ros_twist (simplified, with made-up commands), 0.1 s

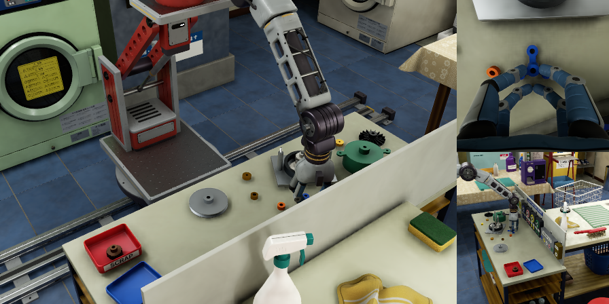R 903 -58 23, 0 0 -100, 50 86 0, 18, tips 18 -16 147, 18 18 147, -18 7 144, -18 -8 144. Base. Camera 1548 -766 911, -65 45 -61, 57 82 0

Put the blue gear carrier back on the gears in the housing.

twist: {linear: {x: -0.005, y: 0.003, z: 0.120}, angular: {x: 0.00, y: 0.00, z: 0.00}}
gripper: {position: 0.003}
thumb: {thumb_x: 0.000, thumb_y: 0.000, thumb_z: 0.000}
index: {index_x: 0.000, index_y: 0.000, index_z: 0.000}
middle: {middle_x: 0.000, middle_y: 0.000, middle_z: 0.000}
ring: {ring_x: 0.000, ring_y: 0.000, ring_z: 0.000}
cmd_vel: {linear: {x: 0.000, y: 0.000}, angular: {z: 0.00}}
